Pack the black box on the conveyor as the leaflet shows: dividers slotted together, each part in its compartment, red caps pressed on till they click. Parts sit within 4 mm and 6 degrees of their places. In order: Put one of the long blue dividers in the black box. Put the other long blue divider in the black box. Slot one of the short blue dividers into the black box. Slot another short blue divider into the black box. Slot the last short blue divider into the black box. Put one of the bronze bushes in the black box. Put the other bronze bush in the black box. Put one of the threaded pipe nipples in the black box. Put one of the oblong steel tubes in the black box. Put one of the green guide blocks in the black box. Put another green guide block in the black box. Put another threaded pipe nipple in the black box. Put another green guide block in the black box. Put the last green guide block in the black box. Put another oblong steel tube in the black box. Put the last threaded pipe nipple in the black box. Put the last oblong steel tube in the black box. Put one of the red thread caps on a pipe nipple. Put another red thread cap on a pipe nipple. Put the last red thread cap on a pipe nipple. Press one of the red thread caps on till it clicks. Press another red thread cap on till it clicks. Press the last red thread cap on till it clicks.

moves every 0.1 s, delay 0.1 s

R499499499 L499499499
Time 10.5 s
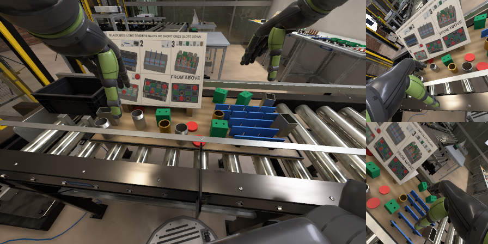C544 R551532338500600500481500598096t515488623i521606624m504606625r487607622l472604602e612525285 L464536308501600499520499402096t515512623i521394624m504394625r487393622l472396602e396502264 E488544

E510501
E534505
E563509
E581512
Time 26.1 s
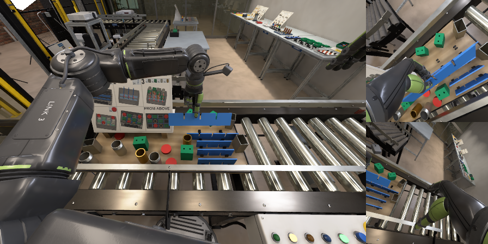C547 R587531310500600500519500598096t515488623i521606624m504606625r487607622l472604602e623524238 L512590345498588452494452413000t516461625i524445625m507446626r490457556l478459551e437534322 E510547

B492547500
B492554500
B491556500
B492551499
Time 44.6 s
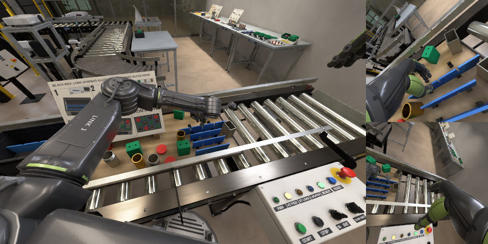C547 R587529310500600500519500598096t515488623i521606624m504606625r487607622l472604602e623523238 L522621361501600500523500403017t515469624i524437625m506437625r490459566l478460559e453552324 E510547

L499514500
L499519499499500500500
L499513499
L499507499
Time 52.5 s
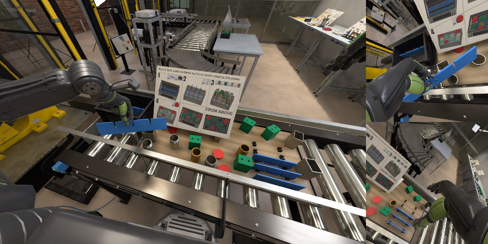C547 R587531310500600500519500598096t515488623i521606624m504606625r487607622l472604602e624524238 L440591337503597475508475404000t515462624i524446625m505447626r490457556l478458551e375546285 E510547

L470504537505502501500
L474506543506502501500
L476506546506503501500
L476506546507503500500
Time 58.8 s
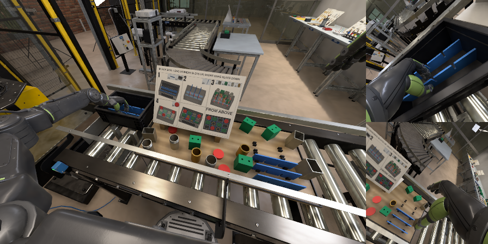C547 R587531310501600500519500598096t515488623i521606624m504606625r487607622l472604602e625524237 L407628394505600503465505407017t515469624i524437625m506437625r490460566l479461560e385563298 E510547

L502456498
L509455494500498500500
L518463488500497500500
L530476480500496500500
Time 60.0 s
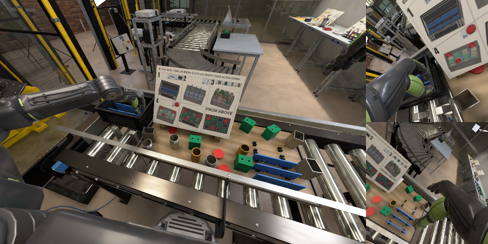C547 R587530310500600500519500598096t515488623i521606624m504606625r487607622l472604602e624524238 L447603368503600503483504401017t515469624i524437625m506437625r490460566l479461560e381551293 E510547

L548495470499494499500
L548495469499493500500
L547495470499493500500e530493529
L547495470499494500500
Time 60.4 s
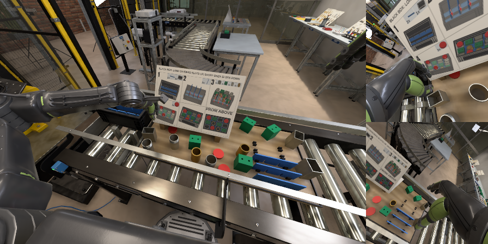C547 R587530310501600500519500598096t515488623i521606624m504606625r487607622l472604602e624524238 L467602355503600503493503400017t515469624i524437625m506437625r490460566l479461560e389550303 E510547

L547494470500494500500
L547495469499494500500
L547495470499493500500e553494528
L545495471499494500500e556492523
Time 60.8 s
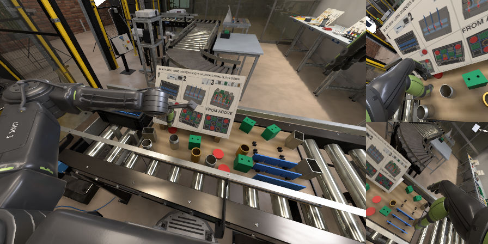C547 R587531310500600500519500598096t515488623i521606624m504606625r487607622l472604602e624524237 L487600342503600502502502400017t515469624i524437625m506437625r490460566l479461560e406548315 E510547

L541495473500494500500
L530497479500496500500
L520497486500497500500
L508499493
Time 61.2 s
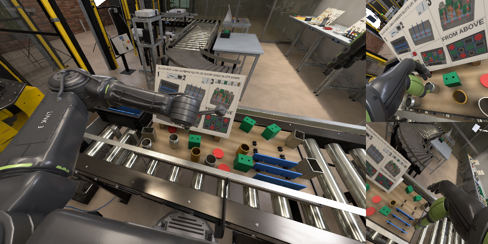C547 R587530310500600500519500598096t515488623i521606624m504606625r487607622l472604602e623523238 L502598333502600502510502400017t515469624i524437625m506437625r490460566l479461560e427545323 E510547

hold
hold
hold
hold
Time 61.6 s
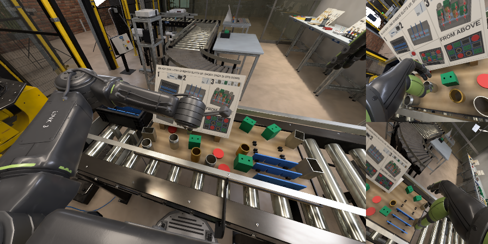C547 R587530310500600500519500598096t515488623i521606624m504606625r487607622l472604602e624523238 L503598331502600502511502401017t515469624i524437625m506437625r490460566l479461560e431545323 E510547

hold
hold
L498499500
hold
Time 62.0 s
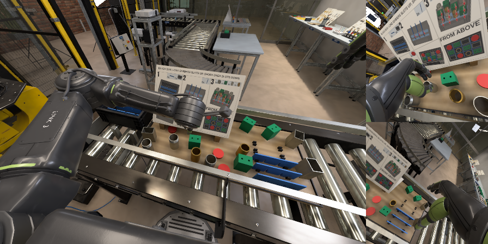C547 R587530310500600500519500598096t515488623i521606624m504606625r487607622l472604602e624523238 L503598332502600502511502401017t515469624i524437625m506437625r490460566l479461560e431545324 E510547

hold
hold
hold
B500499497
B501497487
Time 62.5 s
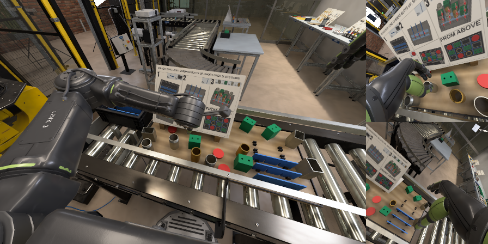C547 R587530310500600500519500598096t515488623i521606624m504606625r487607622l472604602e624523238 L503598332502600502511502401017t515469624i524437625m506437625r490460566l479461560e431545323 E510547

B502494472
B502492457
B503489446
L501499498 B504487436
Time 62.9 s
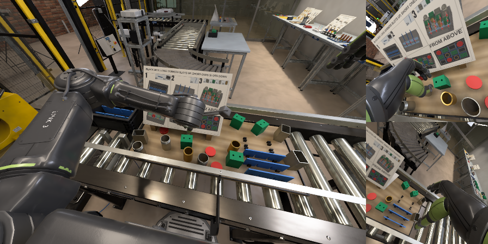C547 R587530310501600500519500598096t515488623i521606624m504606625r487607622l472604602e624523237 L504598332502600502511501401017t515469624i524437625m506437625r490460566l479461560e431545323 E510547

B504485430
B503485426
B503485426
B504485430
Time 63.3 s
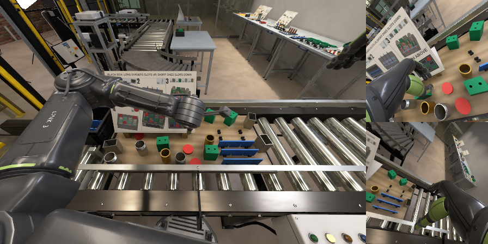C547 R587530310500600500519500598096t515488623i521606624m504606625r487607622l472604602e622523241 L503598331502600502511501401017t515469624i524437625m506437625r490460566l479461560e427545321 E510547

B504486436
B503489445
B502492457
B501494470
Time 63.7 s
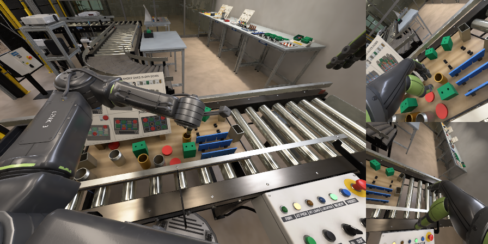C547 R587530310500600500519500598096t515488623i521606624m504606625r487607622l472604602e622523240 L503598332502600502511502401017t515469624i524437625m506437625r490460566l479461560e428545322 E510547

B501497485
hold
hold
hold
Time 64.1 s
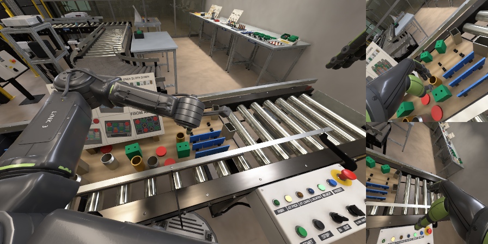C547 R587530310500600500519500598096t515488623i521606624m504606625r487607622l472604602e623523238 L503598332502600502511502401017t515469624i524437625m506437625r490460566l479461560e430545324 E510547

hold
hold
hold
hold
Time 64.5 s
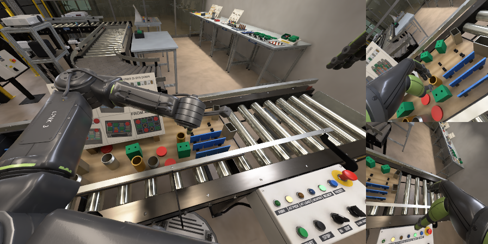C547 R587530310500600500519500598096t515488623i521606624m504606625r487607622l472604602e624523238 L503598332502600502511502401017t515469624i524437625m506437625r490460566l479461560e431545323 E510547

hold
L504503503500499500500
L512507508500498500500
L524514515500497500500
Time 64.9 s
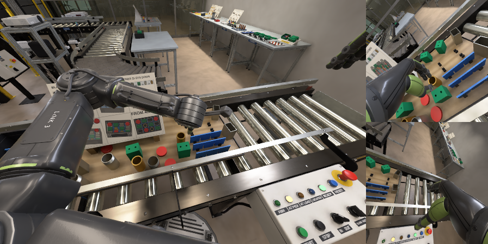C547 R587530310500600500519500598096t515488623i521606624m504606625r487607622l472604602e624523238 L505599333502600502512501401017t515469624i524437625m506437625r490460566l479461560e432546324 E510547

L533520521500495500500
L539523525500494500500
R499499499 L539524525500494500500
L533527522501495500500e539516497
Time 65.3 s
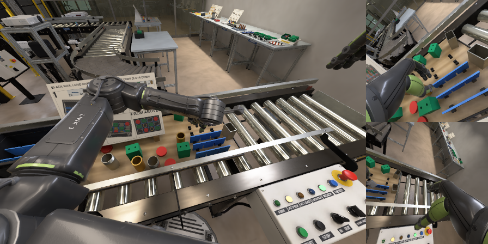C547 R587530310500600500519500598096t515488623i521606624m504606625r487607622l472604602e624523238 L517606340501600501518500402017t515469624i524437625m506437625r490460566l479461560e446551325 E510547

L524529516501497499500e531516496
L513525509501498499500e518514497
L504519503e508510498
L500510500e502505499
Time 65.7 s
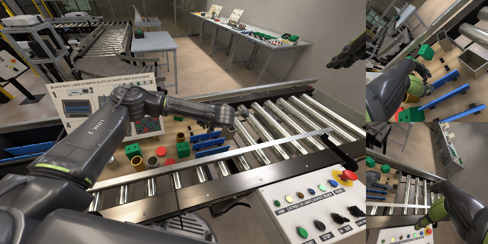C547 R587529310500600500519500598096t515488623i521606624m504606625r487607622l472604602e623523238 L529619348501600500524500403017t515469624i524437625m506437625r490460566l479461560e458557323 E510547

Le502503499
hold
hold
L499504500499500500500
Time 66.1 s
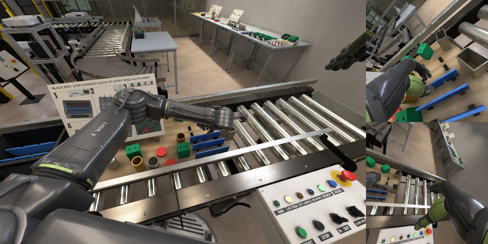C547 R587531310500600500519500598096t515488623i521606624m504606625r487607622l472604602e624524237 L529622348501600501524501403017t515469624i524437625m506437625r490460566l479461560e459560323 E510547

L498509500
L498514500499500500500
L499516500499500500500
L499512500
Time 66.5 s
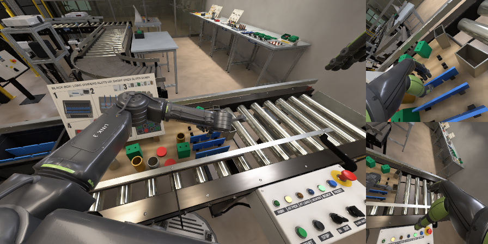C547 R587531310500600500519500598096t515488623i521606624m504606625r487607622l472604602e624524238 L529627348501600499524499403017t515469624i524437625m506437625r490460566l479461560e459562323 E510547

L499507499
hold
hold
Lt500495500i500505500m500505500
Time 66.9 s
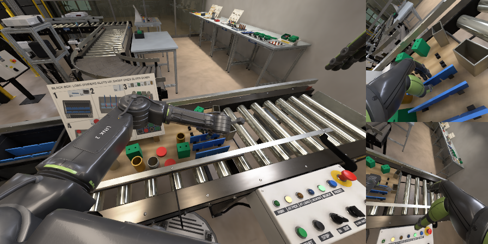C547 R587531310500600500519500598096t515488623i521606624m504606625r487607622l472604602e624524237 L529630348501600499524499403017t515469624i524437625m506437625r490460566l479461560e459565322 E510547

hold
Lt500495500i500505500m500505500
Lt500495500i500505500m500505500
Lt500495500i500505500m500505500
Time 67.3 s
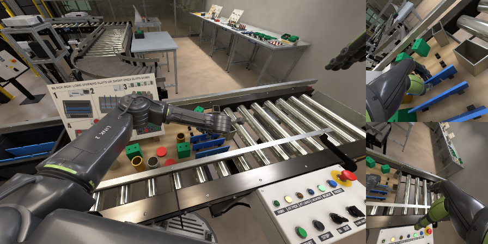C547 R587531310500600500519500598096t515488623i521606624m504606625r487607622l472604602e624524237 L529630348501600499524499403007t515464625i524442625m506442625r490460566l479461560e459565322 E510547

Lt500495500i500505500m500505500
Lt500499500i500504500
Lt501494498i499502499m500502498r500500499
Lt501490496i499503498m500503497r500500497l500500497
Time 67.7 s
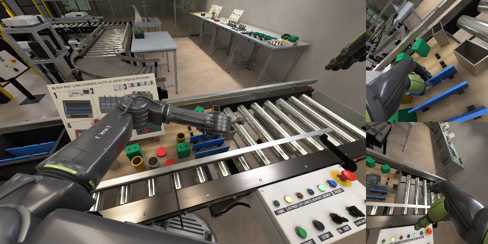C547 R587531310500600500519500598096t515488623i521606624m504606625r487607622l472604602e624524238 L529630348501600499524499403002t515463625i524446626m506446626r490460566l479461560e459565322 E510547

Lt501486495i499504498m500504497
Lt501488496i499505498r500500497l501500497
Li499506497m499506497r500500497l501499498
L499497499l501499498
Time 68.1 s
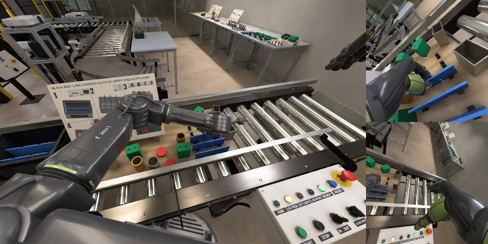C547 R587531310500600500519500598096t515488623i521606624m504606625r487607622l472604602e624524237 L529630348501600499524499403001t515461624i524445626m507445625r490460563l479461557e459565322 E510547

L499493499i498506498r500500497l500500498
L498483499m500506498r500500497l500500498e499489502
L498472499e497482503
L498460499r500499497l500499498e497478502
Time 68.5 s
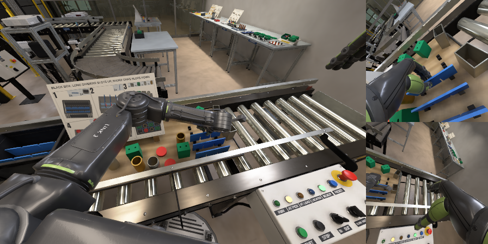C547 R587530310500600500519500598096t515488623i521606624m504606625r487607622l472604602e623523237 L529624348501600499524499403001t515461624i523445625m506445625r490460559l479460554e459562323 E510547

L496452499499499499500e495476502
Re500499500 L487453498496498498500e486476503
L475463495492496498500r500499499l500499498e475485503
L463469493488494496500e464490503
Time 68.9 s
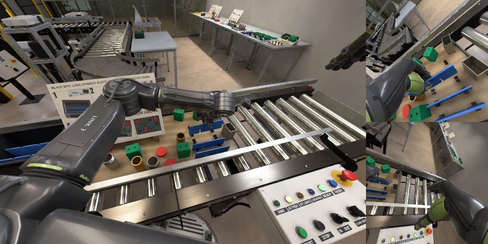C547 R587530310500600500519500598096t515488623i521606624m504606625r487607622l472604602e623523238 L527609348502600497525496403001t515461624i523446625m507446625r490459557l478459552e455553324 E510547

Re500501501 L454476491485493494500e454494501
L449481491483492494500r499499499e450497498
L448483490483492494500e448501494
L450481490484492494500e451498491
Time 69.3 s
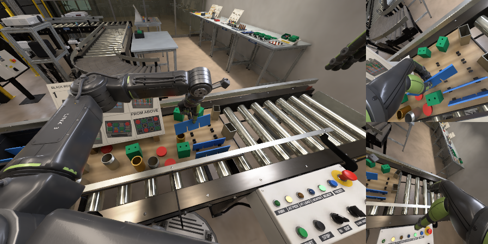C547 R587530310500600500519500598096t515488623i521606624m504606625r487607622l472604602e624524237 L507597344512596475534472410001t515461624i523446625m507446625r490458556l478458551e437550324 E510547

L453484490484493495500e455490488
L465486493488495496500e466490489
L477491495492496497500e478496492
L489496497
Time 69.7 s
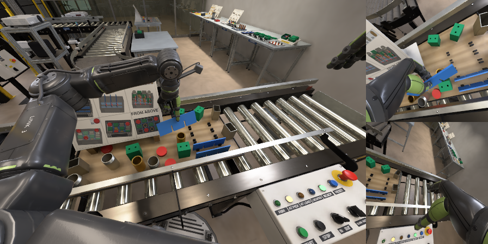C547 R587530310500600500519500598096t515488623i521606624m504606625r487607622l472604602e624523238 L491590340521589459539454420001t515461624i523446625m507446625r490458556l478458551e418546320 E510547

L496498499
hold
hold
B500500501
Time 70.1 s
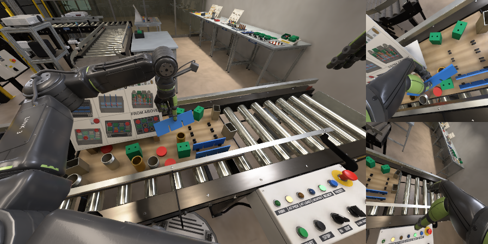C547 R587530310500600500519500598096t515488623i521606624m504606625r487607622l472604602e624523237 L489589340522588457540452422001t515461624i523446625m507446625r490458556l478458551e415546319 E510547

B499502510
B497505527
B495509545
B493511556
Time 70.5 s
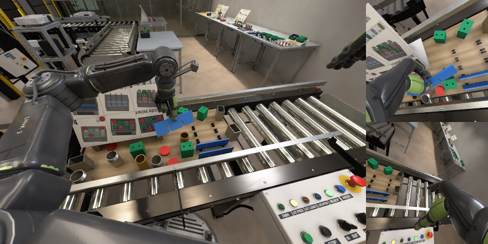C547 R587530310500600500519500598096t515488623i521606624m504606625r487607622l472604602e623523235 L489589340522588457540452422001t515461624i523446625m507446625r490458556l478458551e416546321 E510547

B492512561
B493511558
B495509548
B497506531
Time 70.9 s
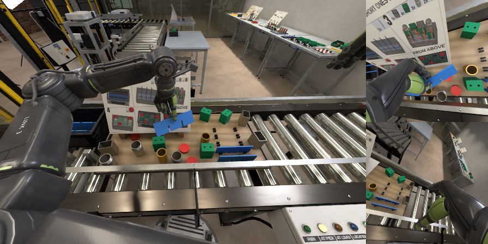C547 R587529309501600500519500598096t515488623i521606624m504606625r487607622l472604602e626523235 L489589340522588457540452422001t515461624i523446625m507446625r490458556l478458551e418546321 E510547

hold
hold
hold
hold
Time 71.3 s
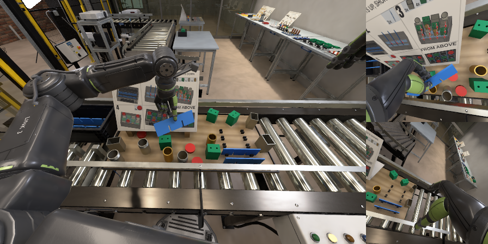C547 R587530310500600500519500598096t515488623i521606624m504606625r487607622l472604602e624523238 L489589340522588457540452422001t515461624i523446625m507446625r490458556l478458551e416546319 E510547

hold
hold
hold
hold
